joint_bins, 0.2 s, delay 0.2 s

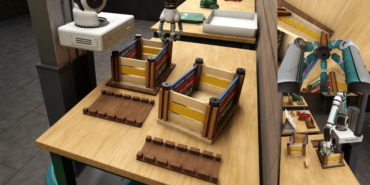R joints -49 15 130 -1 35 74, 319 299 163, 1 0 -100, 91 -40 1, 42, tips 0 -29 146, 28 -9 147, 17 23 147, -17 24 146, -28 -9 146. Torso joints 723. Base. Camera 630 -880 558, -32 80 -51, 93 38 0

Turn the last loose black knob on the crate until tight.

128 128 128 127 127 48 67 128 128 128 128 128 128 128 128 128 128 128 128 128 128 128 128 128 128 128
